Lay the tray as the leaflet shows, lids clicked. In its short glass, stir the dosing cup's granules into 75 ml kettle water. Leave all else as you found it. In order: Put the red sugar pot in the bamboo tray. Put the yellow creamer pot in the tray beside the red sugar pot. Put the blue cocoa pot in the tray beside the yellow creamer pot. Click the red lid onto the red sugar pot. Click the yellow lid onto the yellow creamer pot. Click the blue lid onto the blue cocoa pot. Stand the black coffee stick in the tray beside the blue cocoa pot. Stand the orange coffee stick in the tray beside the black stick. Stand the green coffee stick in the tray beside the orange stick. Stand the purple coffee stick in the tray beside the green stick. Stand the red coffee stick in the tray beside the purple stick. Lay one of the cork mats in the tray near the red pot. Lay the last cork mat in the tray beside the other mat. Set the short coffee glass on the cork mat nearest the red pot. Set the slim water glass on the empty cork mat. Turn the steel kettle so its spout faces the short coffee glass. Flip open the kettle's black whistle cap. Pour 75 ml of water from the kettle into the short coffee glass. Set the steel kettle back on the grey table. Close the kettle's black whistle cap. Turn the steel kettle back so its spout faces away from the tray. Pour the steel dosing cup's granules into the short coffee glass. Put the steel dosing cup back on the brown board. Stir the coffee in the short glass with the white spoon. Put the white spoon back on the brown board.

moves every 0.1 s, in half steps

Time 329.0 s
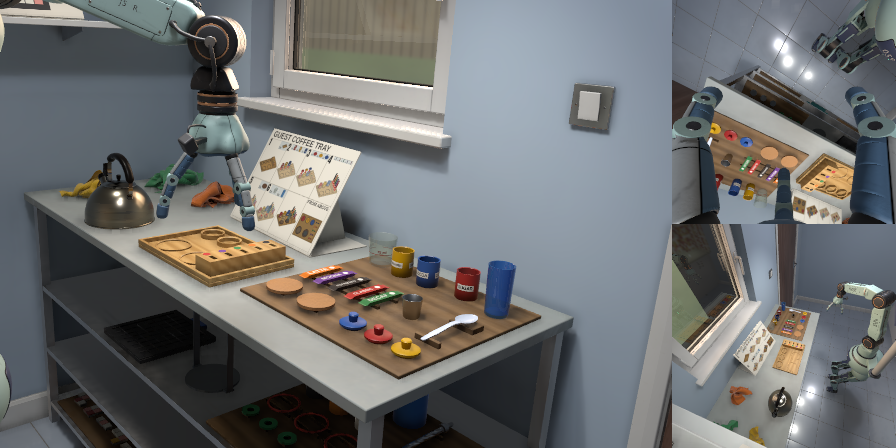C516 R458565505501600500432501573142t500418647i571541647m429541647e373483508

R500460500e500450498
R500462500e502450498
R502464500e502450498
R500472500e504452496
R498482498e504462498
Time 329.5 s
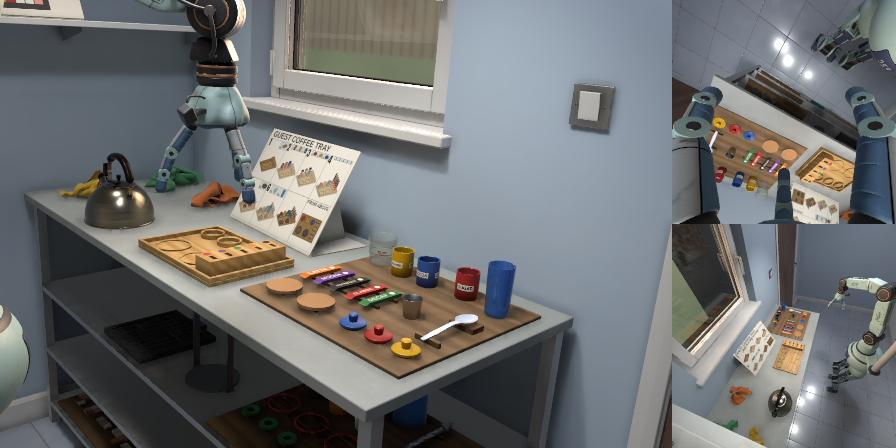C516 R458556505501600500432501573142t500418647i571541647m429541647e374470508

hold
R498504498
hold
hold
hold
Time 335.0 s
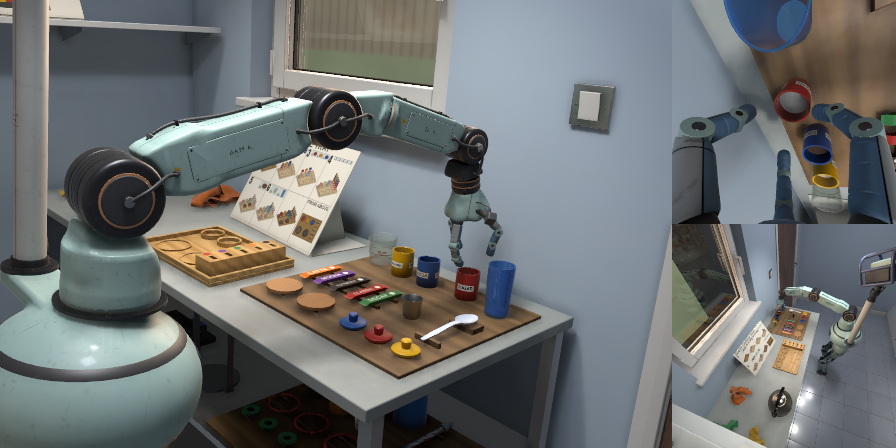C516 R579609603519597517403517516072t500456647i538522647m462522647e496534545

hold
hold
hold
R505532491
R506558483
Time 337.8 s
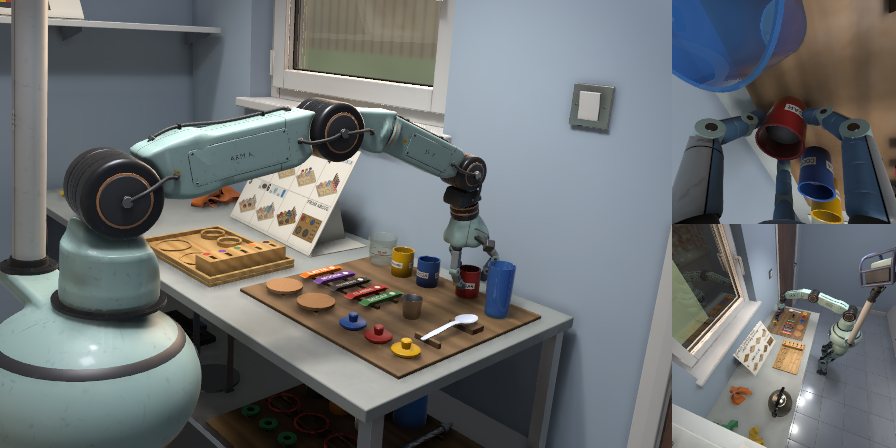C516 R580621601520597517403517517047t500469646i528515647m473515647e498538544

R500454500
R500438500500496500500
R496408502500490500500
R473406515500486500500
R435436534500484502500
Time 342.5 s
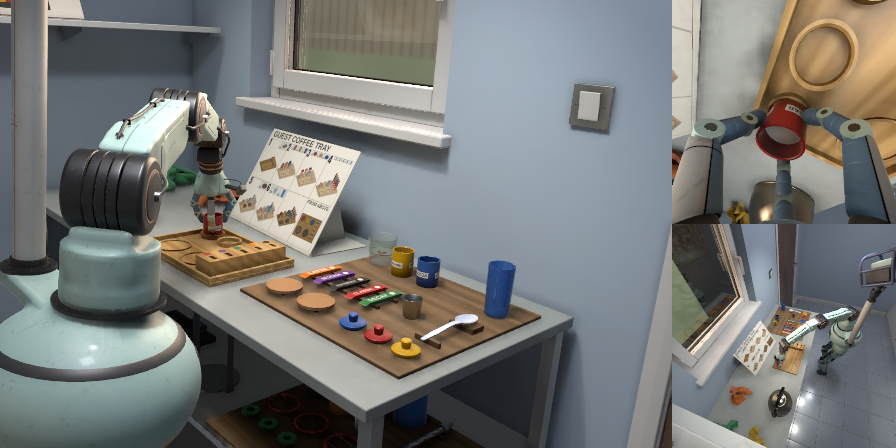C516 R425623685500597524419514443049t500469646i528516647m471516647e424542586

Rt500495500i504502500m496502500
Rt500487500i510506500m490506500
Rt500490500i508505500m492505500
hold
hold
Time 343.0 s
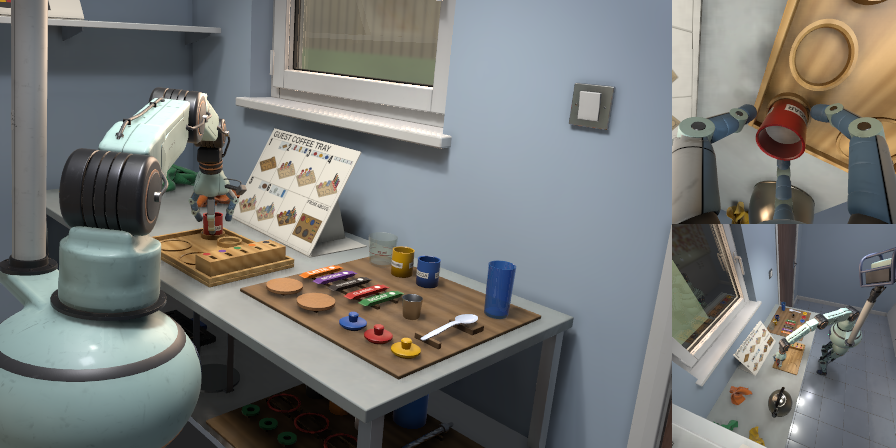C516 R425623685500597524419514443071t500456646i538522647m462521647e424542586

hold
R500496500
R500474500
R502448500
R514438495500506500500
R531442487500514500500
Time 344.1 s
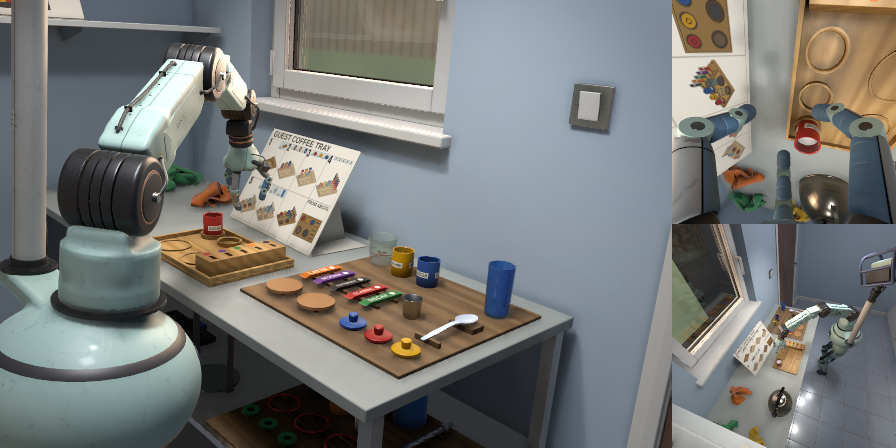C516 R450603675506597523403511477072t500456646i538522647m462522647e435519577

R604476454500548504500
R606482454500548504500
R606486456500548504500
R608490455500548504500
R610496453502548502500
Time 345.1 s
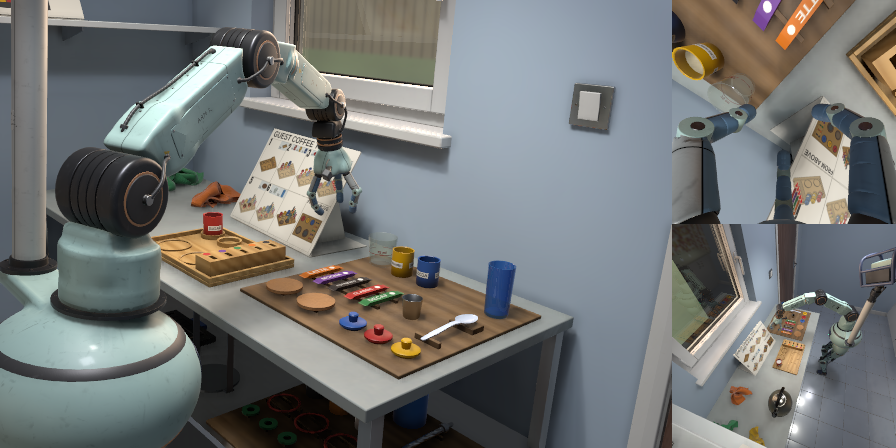C516 R509599649517597517423502564072t500456646i538522647m462522647e460512565

R606516456504546502500
R606518456504548502500
R606518456506548501500
R608522453506548501500
R600520458504544500500
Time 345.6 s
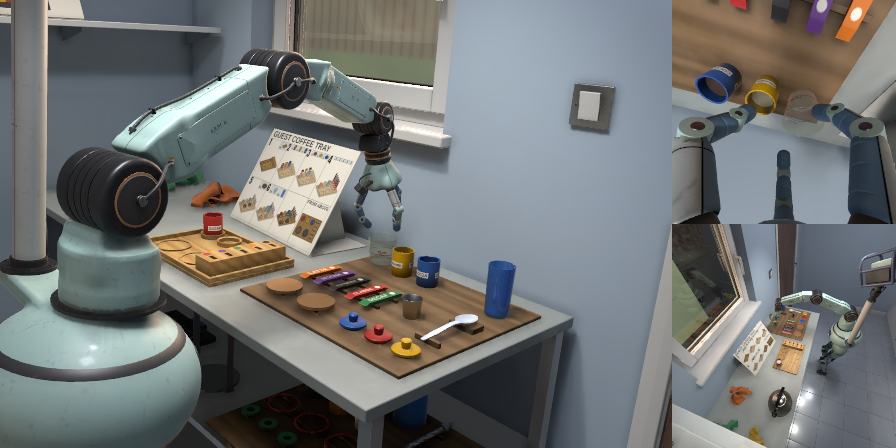C516 R539604636521597513459497591072t500456646i538522647m462522647e474521561

R562512474502528500500
R519504492
hold
hold
hold
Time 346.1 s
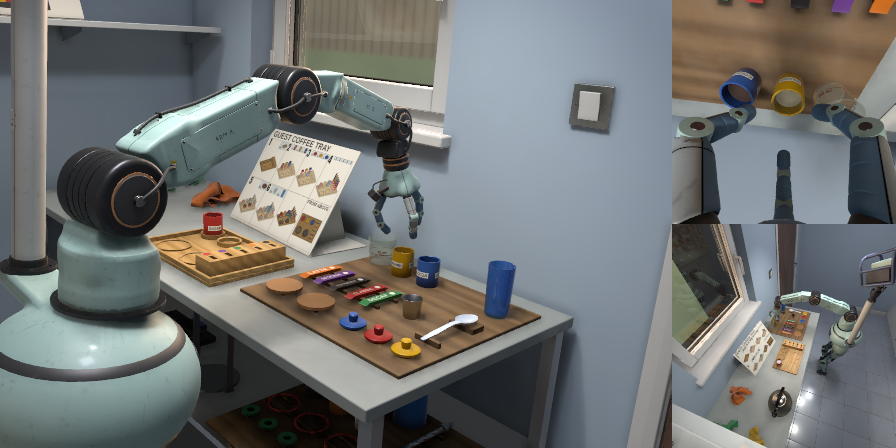C516 R547605633523597511471496596072t500456646i538522647m462522647e478526561

R498536502
R498570502500502500500
R498572502
R500554502502500498500
R500540500
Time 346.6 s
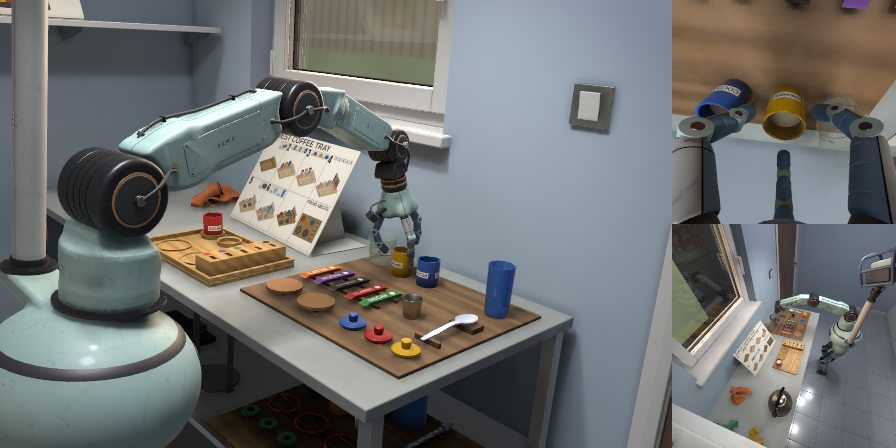C516 R547619633523597511471496596072t500456646i538522647m462522647e479532563

R500536500
R500522500
hold
hold
hold
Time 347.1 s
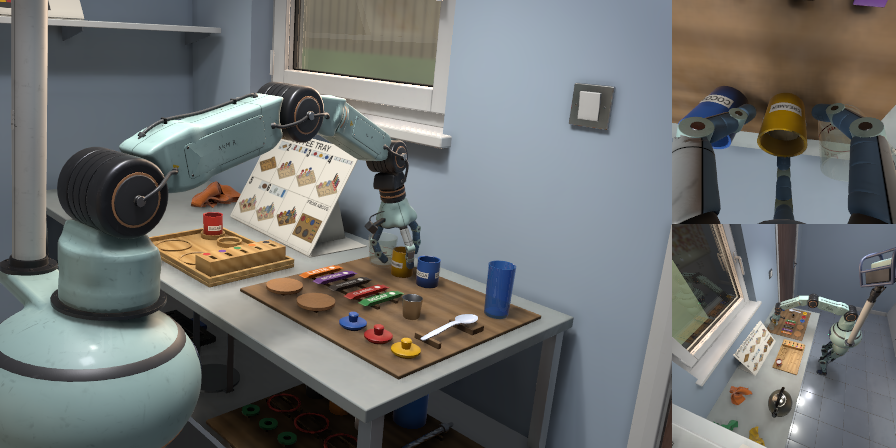C516 R547624633524596512471495596072t500456646i538522647m462522647e480534563

Rt500505500i496497500m505498500
hold
Ri496497500m505498500
Rt500504500i495498500m505497500
Rt500504500i495498500m505497500
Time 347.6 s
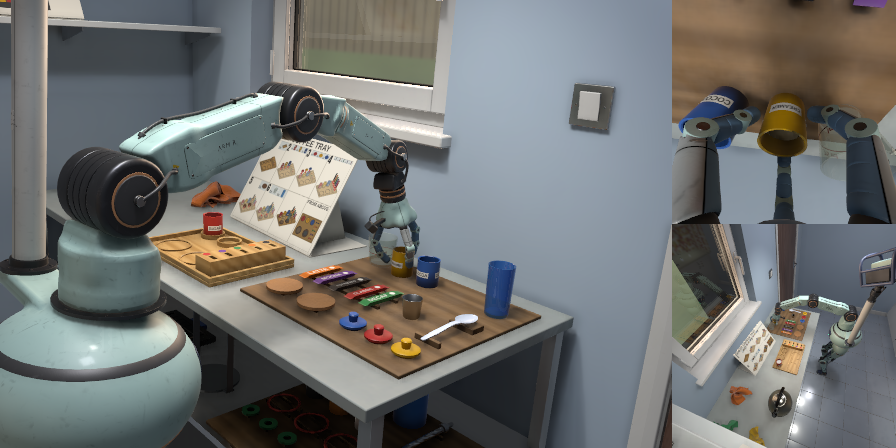C516 R547624633524596512471495596059t500462646i533519647m468519647e480534563

Rt500504500i495498500m505497500
Rt500504500i495497500m505497500
Rt500504500i496497500m505497500
Rt500504501i495497500m505497500
Rt500501500i497498499m503498499
Rt500504498i493496497m507496497
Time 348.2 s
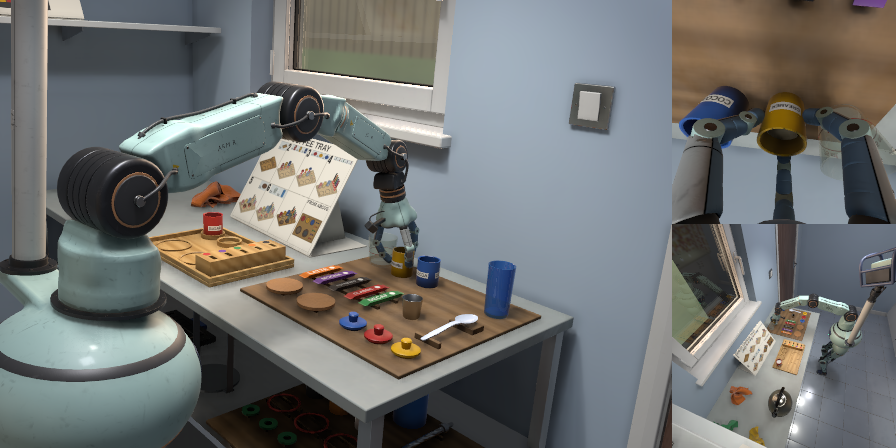C516 R547623633524596512471495596049t500466647i528516647m472516647e480534563

R500502500t500508497i489494495m511493495
R500498500t500509497i488494496m512494496
R500482500m511494496
R500464500i489494497
R498454498
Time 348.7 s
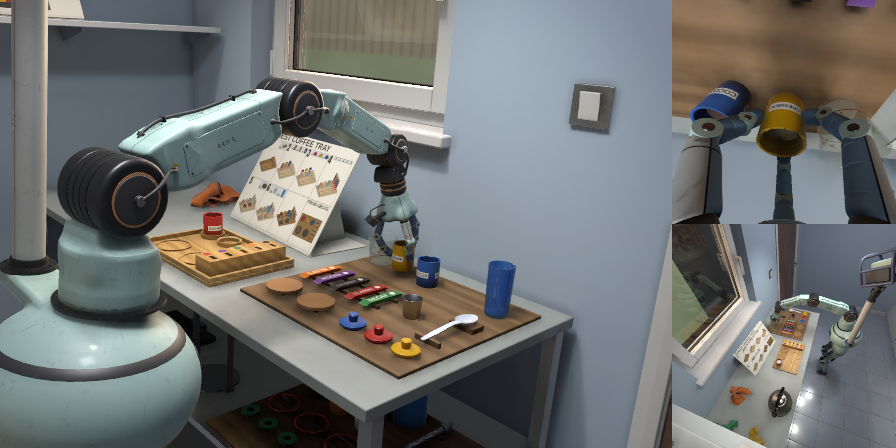C516 R547618633524596512471495596047t500467646i527515647m473515646e479532562

R495452490
R489432467500492500500
R475414444500482502500
R447416447500478502500
R419434468498476500500
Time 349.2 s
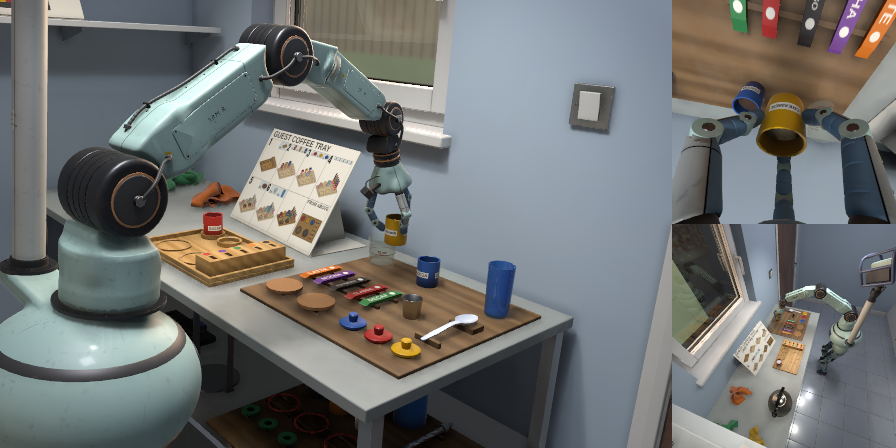C516 R538599623522596515459495591047t500467646i527515647m473515646e474509554

R396464502498478500500
R382486527498478500500
R379498540498480500500
R381500542500480502500
R379500542500480502500
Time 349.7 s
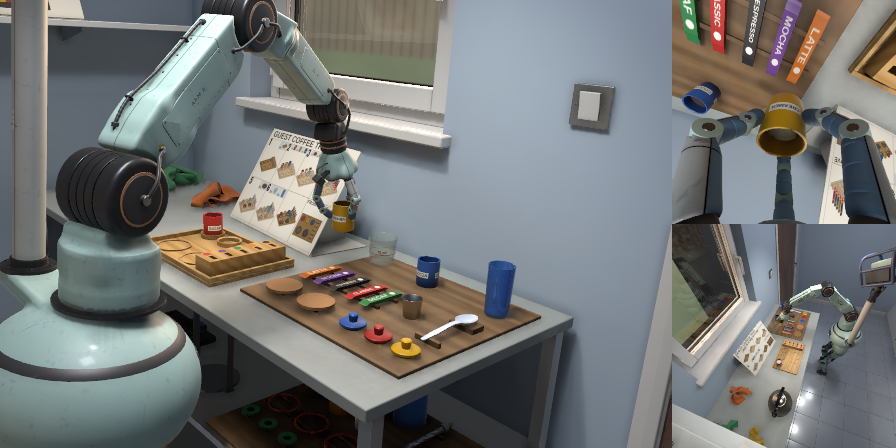C516 R506596631519596519442496581047t500467646i527515647m474515646e458496552

R379500540500480502500
R379500542500480500500
R382504544500480500500
R384508549500480502500
R389514553500478502500
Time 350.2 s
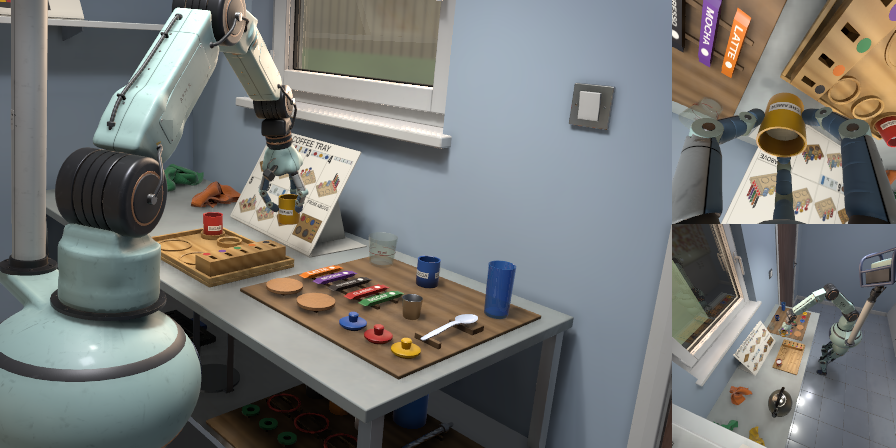C516 R474598644515596522428496569047t500467646i527515647m474515646e445494557

R391524561500478500500
R398530566500480500500
R406536571500480502500
R411540575500480502500
R411544577502480502500
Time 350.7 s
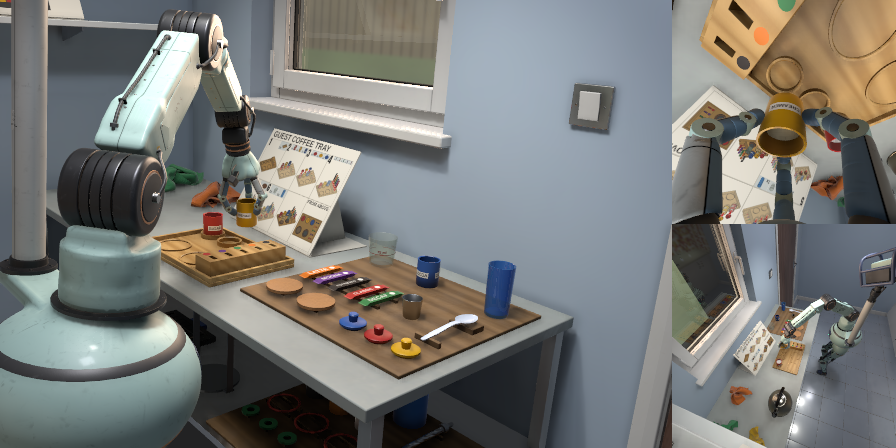C516 R447607663510597524416496554047t500467646i527515647m474515646e434505570

R416542570502482500500
R450524543502488500500
R483508516
hold
Ri489494496m510493497
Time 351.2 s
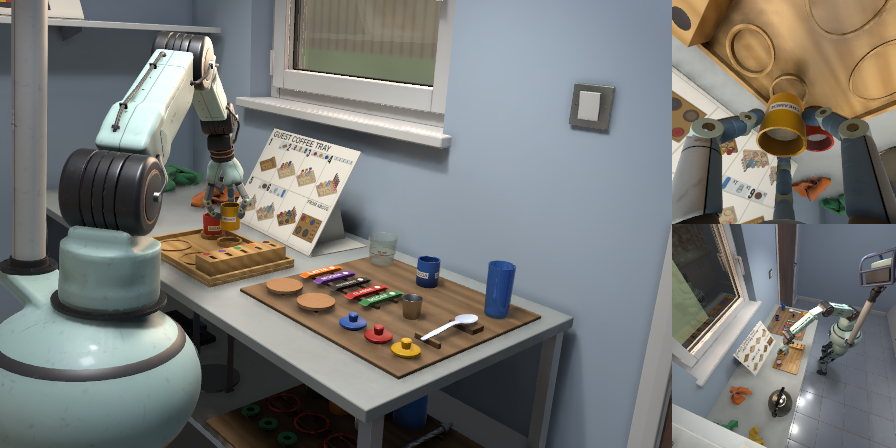C516 R438611671509596525412496547047t500467646i527515647m474515646e429515576

hold
hold
R498524500496500500500
R498546500494500501500
R498544500494500503500
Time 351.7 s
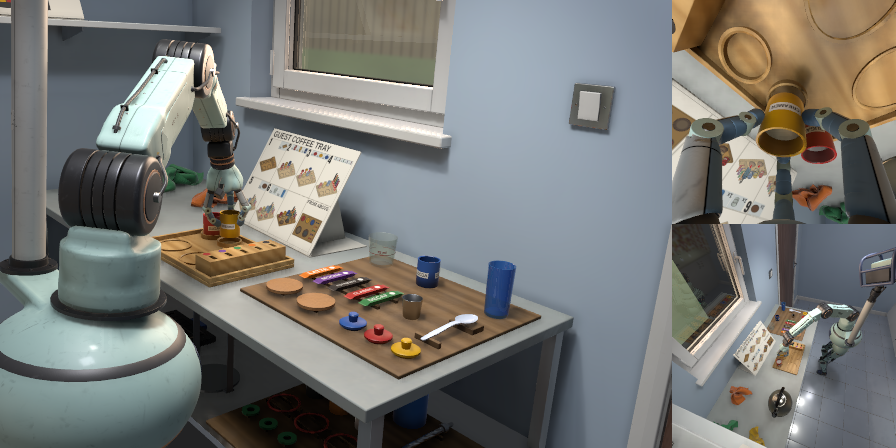C516 R437616671508597523412496547047t500467646i527515647m473515647e429519578

R498530500
R500522500500500500500
R500520498
R500512498
R500504500
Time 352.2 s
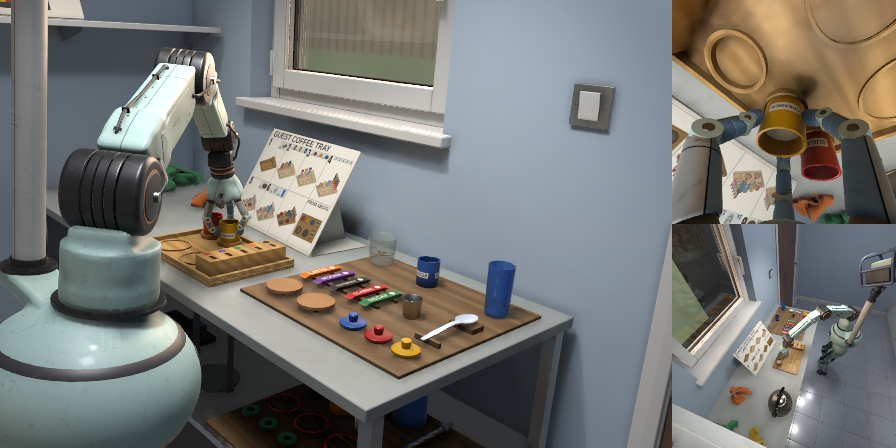C516 R437623671508597522412496547047t500467646i527515647m473515647e429523580

hold
hold
R500502500t500506498i492495497m508495497
Rt500502499i497498499m503498499
Rt500499500i501501500m499501500
Rt500497500i503502500m497502500
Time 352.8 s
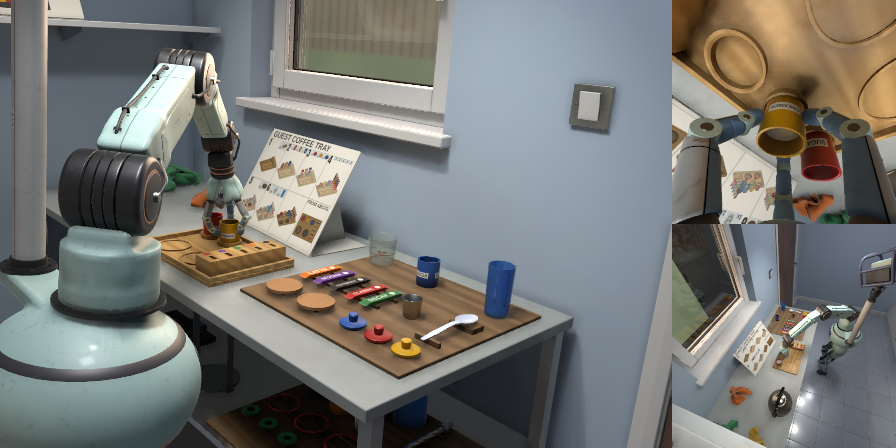C516 R437623671508597522412496547050t500465646i528516647m472516647e429523580

Rt500495500i504503500m496502500
Rt500489500i511506500m489506500
Rt500493500i509505500m491506500
Ri506503500m494504500
hold
hold
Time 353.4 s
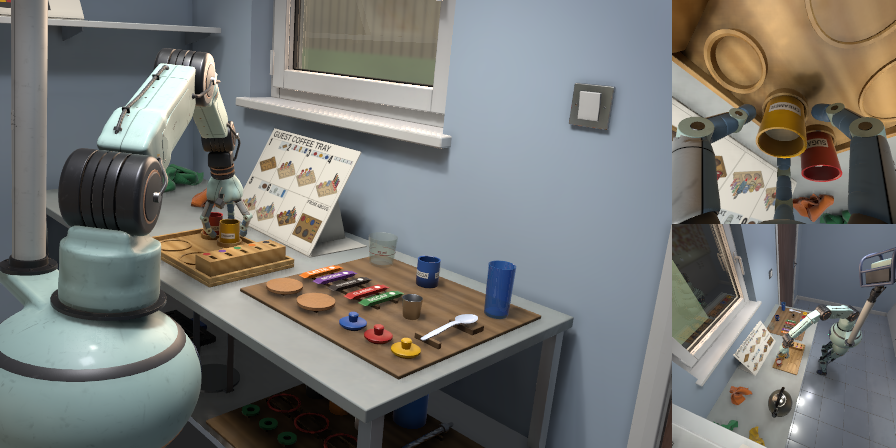C516 R437623671508597522412496547071t500456646i538522647m462522647e429523580

R500494500
R500472500
R502448498
R514436495500500498500
R531436487498502496500
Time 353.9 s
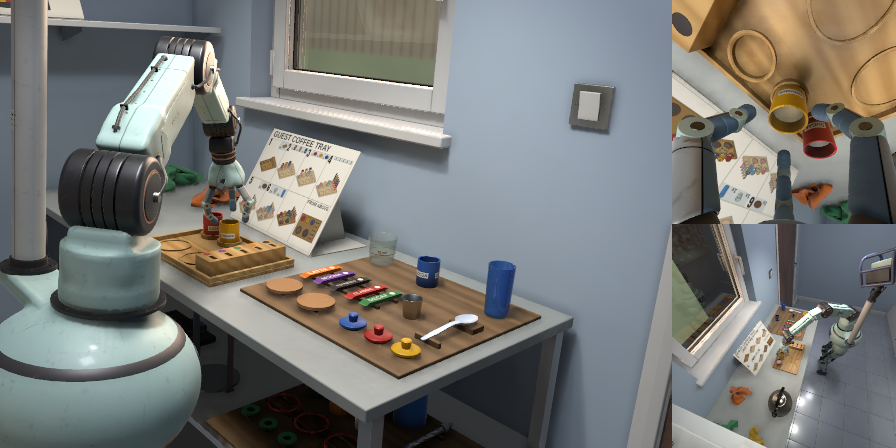C516 R439612670509597522412497547072t500456646i538522647m462522647e429517577

R562442474497502494500
R591448463497502492500
R602452458495504490500
R604452456495504490500
R604458456495504490500
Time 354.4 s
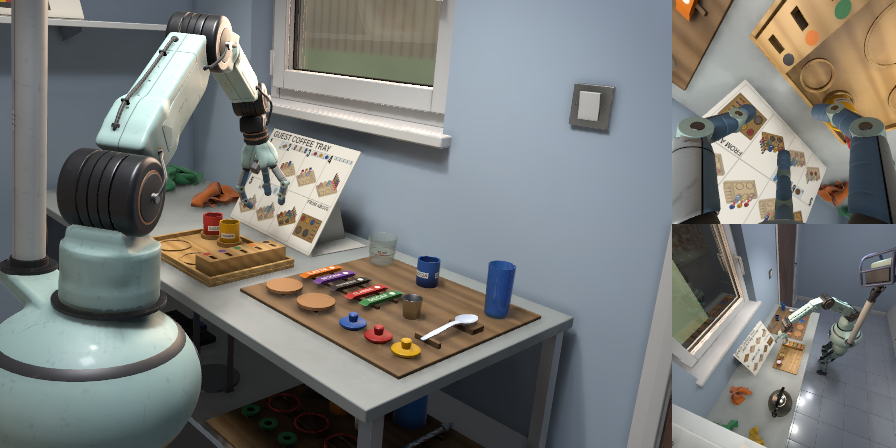C516 R465598659517597519413505550072t500456646i538522647m462522647e438506569

R606462456495504488500
R608470453495504488500
R610478453495504490500
R612488453493504491500
R612494453493504491500
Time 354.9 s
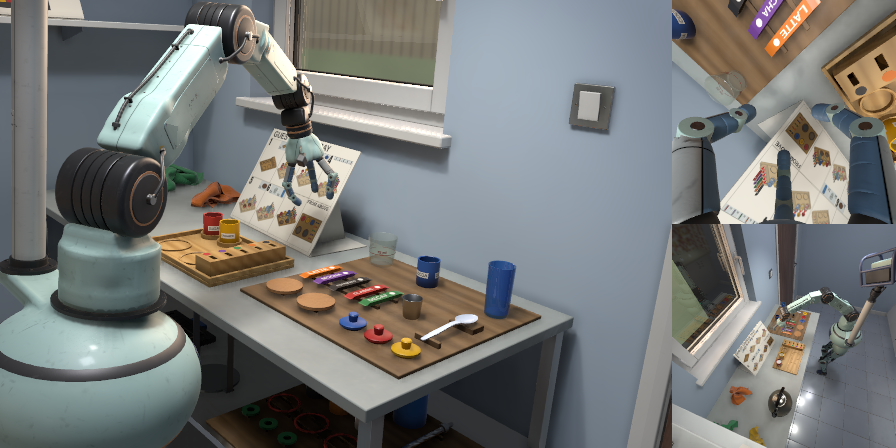C516 R495592646526596513416516552072t500456646i538522647m462522647e449501563

R612500453495504490500
R612504453495502488500
R612512453493502489500
R610518453493504491500
R608526453493506493500
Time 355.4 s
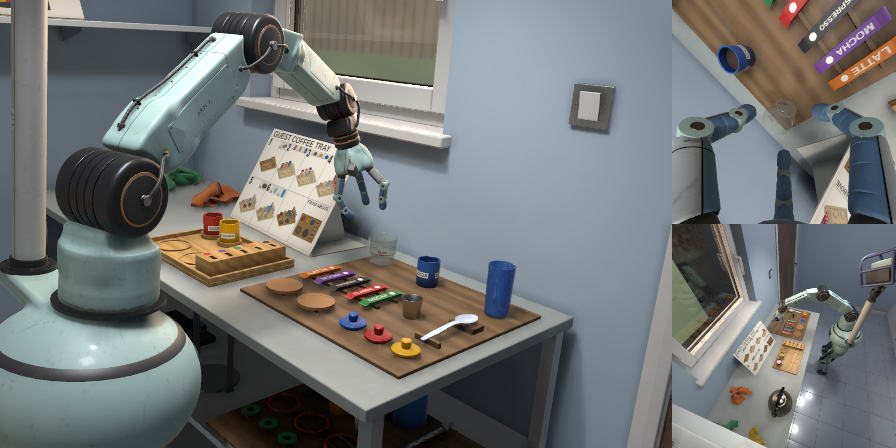C516 R526594633534594507420525554072t500456646i538522647m462522647e461505559

R606530456493504491500
R608538455493504491500
R604538456493504493500
R606540456493504493500
R598538458493504491500
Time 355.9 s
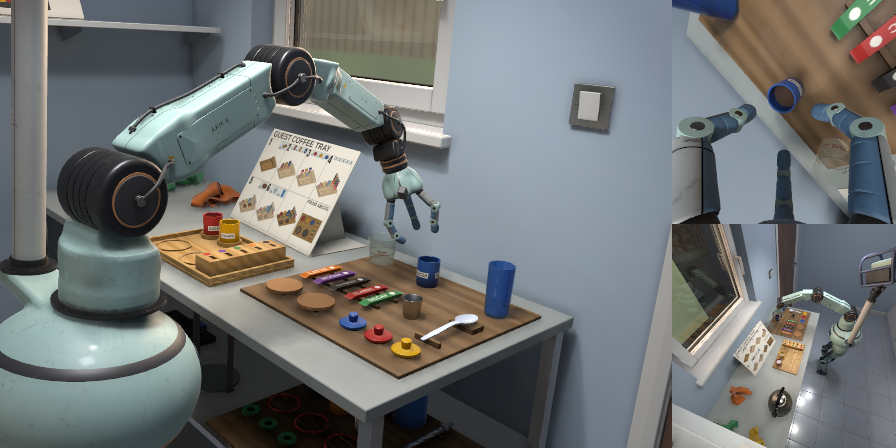C516 R552603622540592500423533555072t500456646i538522647m462522647e475518559

R560524474
hold
hold
hold
R500500500
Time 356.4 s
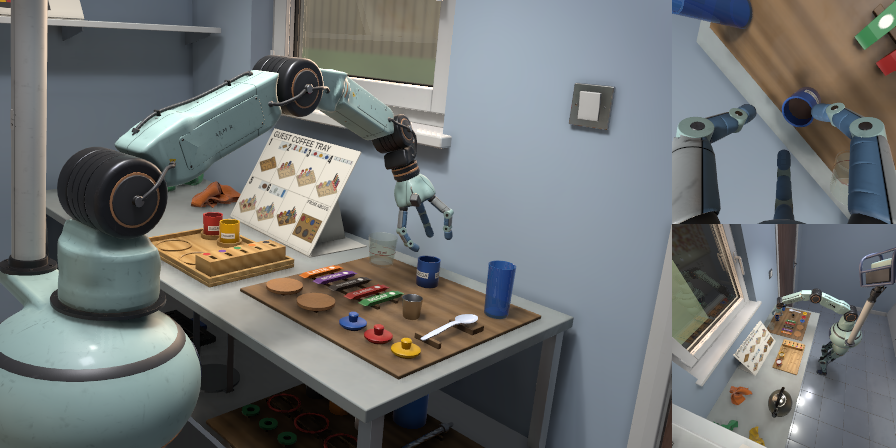C516 R560606618542591498425537555072t500456646i538522647m462522647e479522558

hold
R500518500
R498552500
R498568500
R500558502
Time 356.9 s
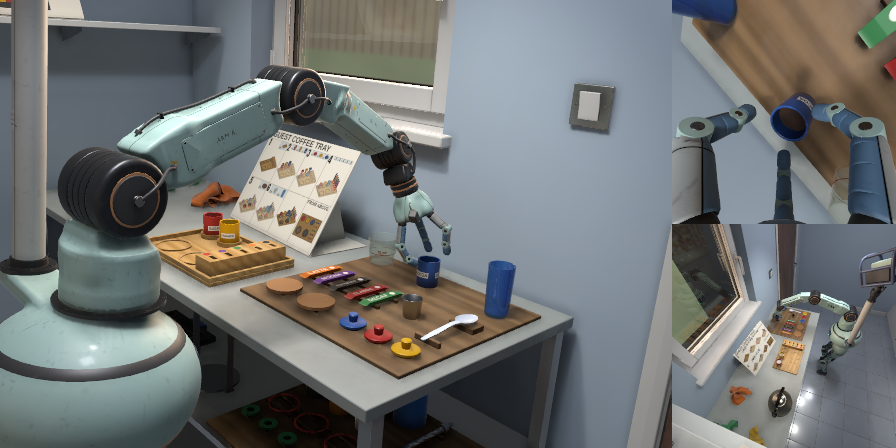C516 R560617618542591497425537555072t500456646i538522647m462522647e480526559

R500544500
R500536500
R500528500
R500514500
hold
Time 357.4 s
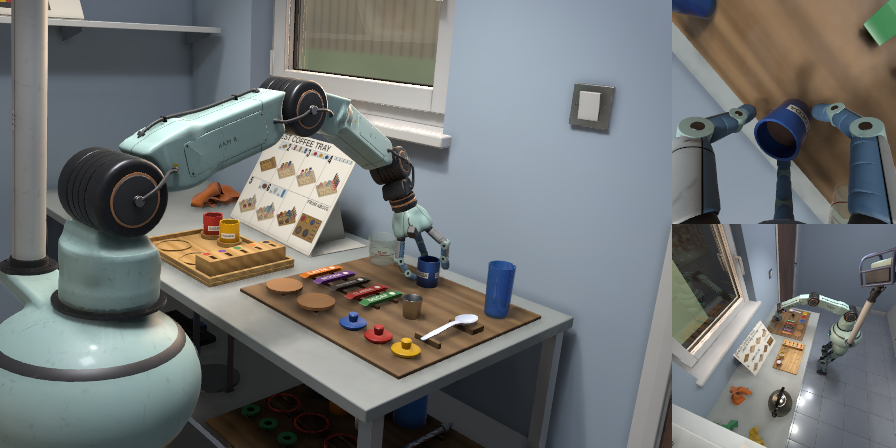C516 R560624618542591498425537555072t500456646i538522647m462522647e481531561

hold
hold
Rt500505501i495498500m504498500
hold
Rt500505500i495498500m504498500
Rt500506500i496497500m504497500
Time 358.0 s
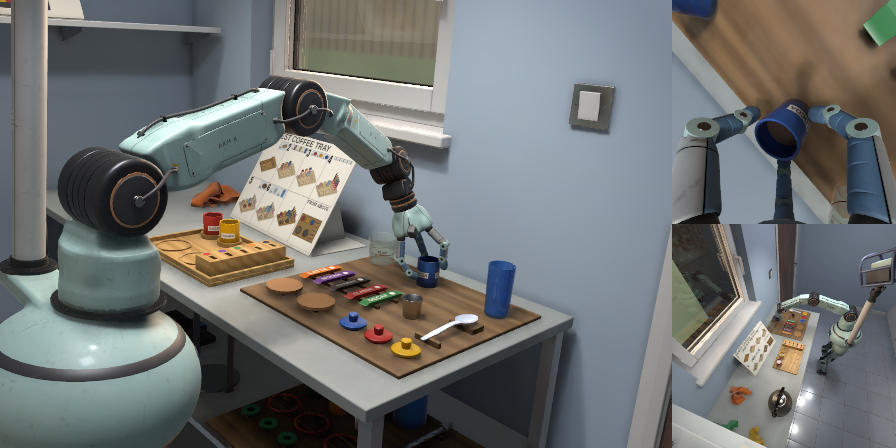C516 R560624618542591498425537555062t500462647i533520647m466520647e481531561

Rt500506500i496497500m504497500
Rt500505500i495497500m505497500
Rt500505500i495497500m505498500
Rt500503500i495497500m505498500
Rt500502499i497498499m503499499
Rt500505498i493496498m507496498
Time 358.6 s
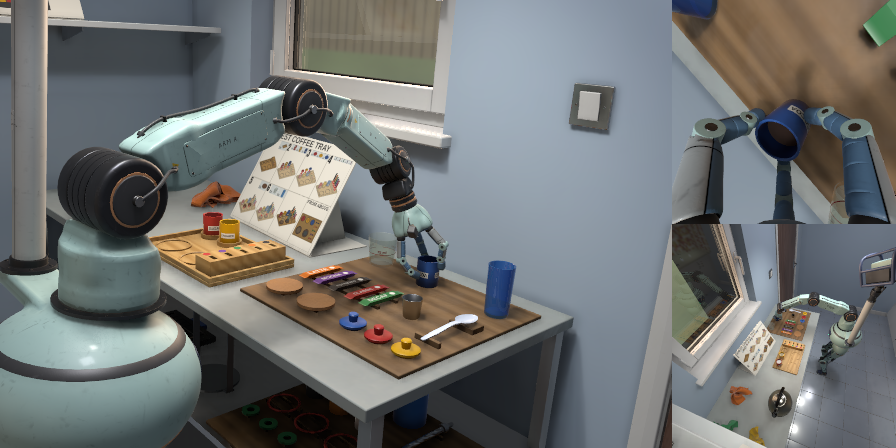C516 R560624618542591498425536555051t500467647i529517647m470517647e481531561

Rt500509497i489494496m511494496
Rt500509497i488493496m512493496
R500498500
R500482500i488493496
R500466500
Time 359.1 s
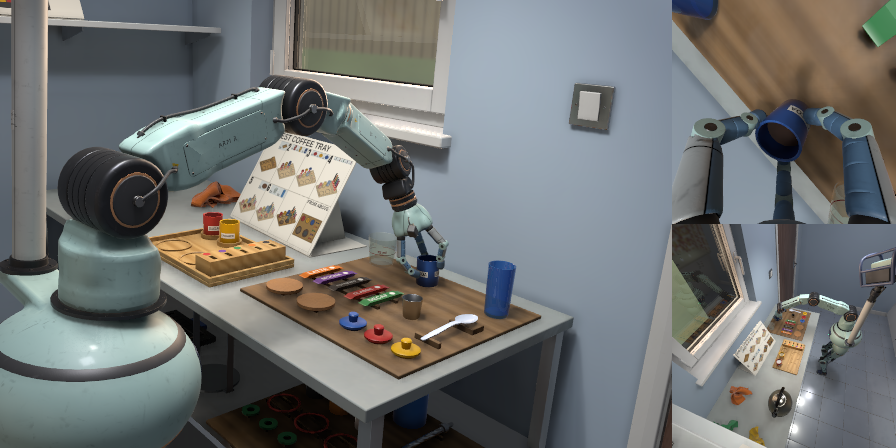C516 R560622618542591498425537555049t500469646i529516647m471516646e481530560

R498458500
R488458503
R457452516
R424448527
R405446533498500500500
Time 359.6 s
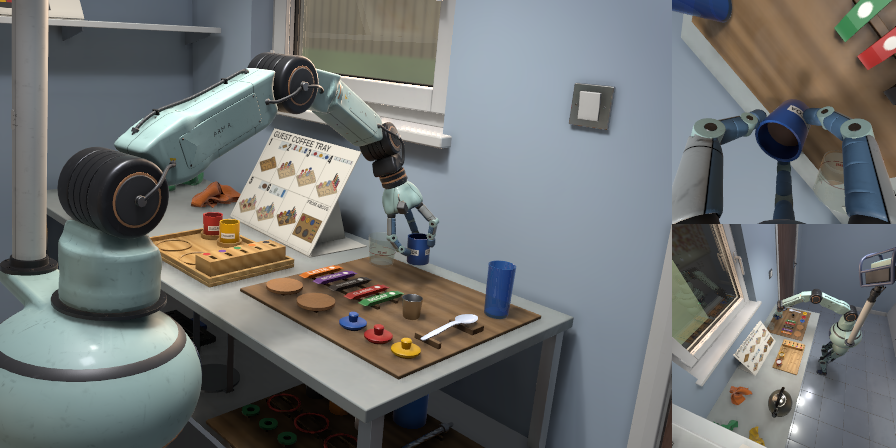C516 R551610622542591498425536555049t500469646i529516647m471516646e475519560

R397450534
R393456536
R395464536
R393470536
R391478539
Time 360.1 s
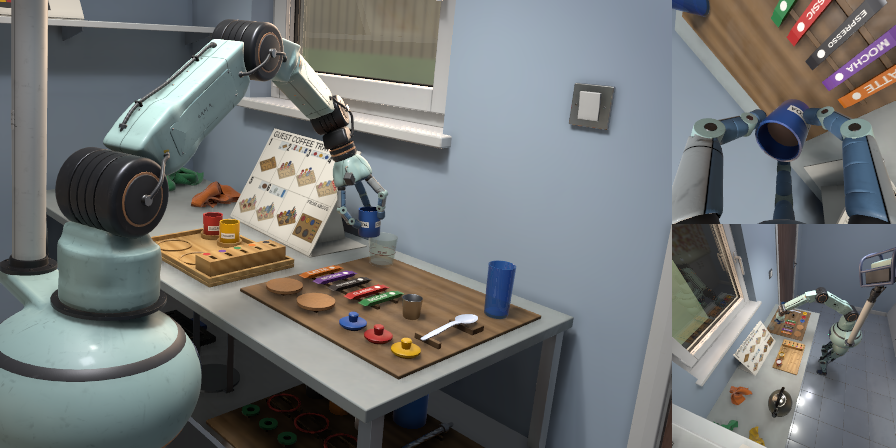C516 R522599632543590497425537554049t500469646i529516647m471516646e459507562

R389488539
R387492539
R385496539
R389500539
R389502539
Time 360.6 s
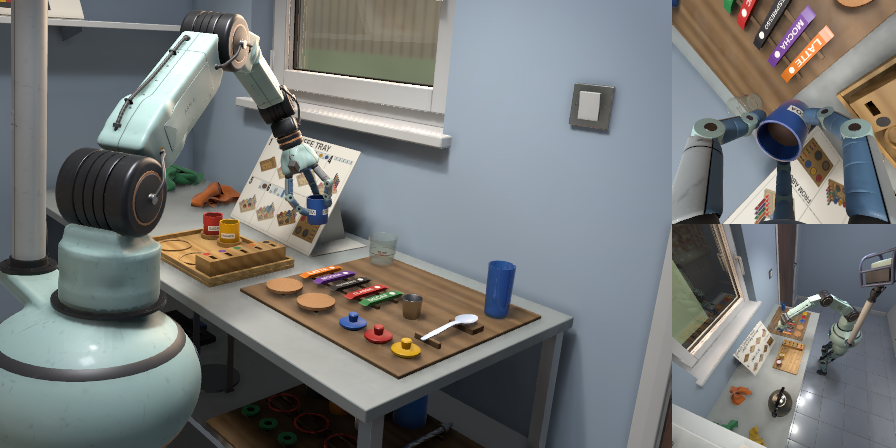C516 R491597642542591497425537555049t500469646i529516647m471516646e444505567

R389500539
R387498539t500507498i487494495
R389500537
R389510537
R397524536
